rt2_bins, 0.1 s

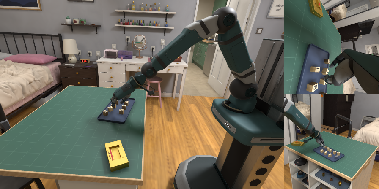R 675 -25 64, 31 -45 -84, 82 57 0, 17, tips 15 25 124, 15 69 125, 6 44 74. Camera 593 644 428, -5 -91 -42, -100 4 4

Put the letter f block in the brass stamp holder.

0 132 126 127 129 128 126 210 128 128 128 128 128 128 128 128 128
